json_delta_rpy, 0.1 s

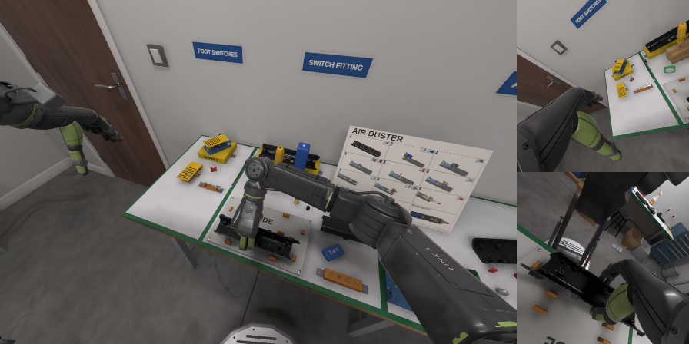R 387 47 74, 6 1 -100, -96 27 -6, 51, tips 15 12 124, 24 79 125, 6 78 125, -10 42 56, -22 41 51. L 422 393 356, 0 0 -100, -100 0 0, 96, tips 15 12 123, 21 -106 124, 4 -106 125, -13 -107 122, -28 -104 102. Base. Camera 104 9 636, 71 5 -70, 7 -100 0

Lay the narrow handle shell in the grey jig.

{"right": {"position": {"x": 0.6, "y": -1.6, "z": -3.7}, "rotation": {"roll": 0.0, "pitch": 0.3, "yaw": -0.2}, "grip": 0.38}}
